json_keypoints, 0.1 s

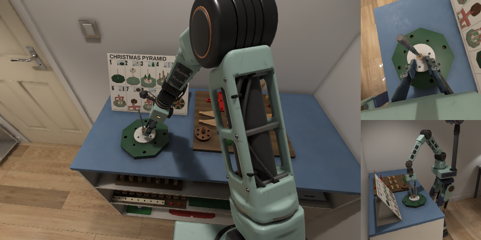R 469 329 80, 0 44 -90, 100 1 1, 32. Base. Head 5 48. Camera -1 142 680, 67 6 -74, 9 -100 0
{"arm": {"points": [469.6, 276.3, 188.1, 443.5, 329.1, 80.3, 495.4, 329.8, 80.6]}, "base": [0.0, 0.0, 0.000], "head": [0.089, 0.839]}

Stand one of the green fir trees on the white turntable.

{"arm": {"points": [469.6, 242.2, 210.6, 443.6, 294.4, 102.5, 495.6, 294.2, 102.4]}, "base": [-0.1, 0.1, 0.000], "head": [0.089, 0.837]}
